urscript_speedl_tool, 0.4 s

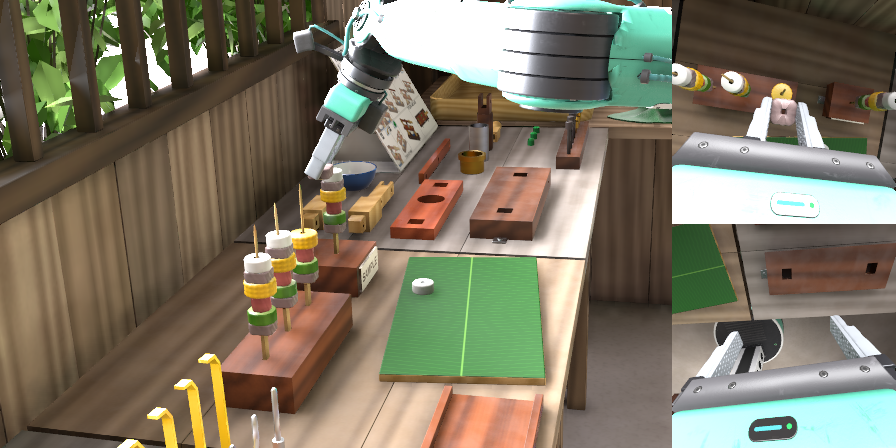R 298 299 1685, 0 100 0, 17 0 99, 110. L -42 353 1287, -48 87 14, 29 0 96, 30. Camera 608, -2 32 95, 100 6 0

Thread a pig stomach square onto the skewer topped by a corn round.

speedl(in_tool([0.000, 0.000, 0.000, 0.00, 0.00, 0.00]), a=5) # right
rq_move(0) # right
speedl(in_tool([0.017, -0.001, 0.007, 0.00, 0.00, 0.00]), a=5) # left
rq_move(188) # left
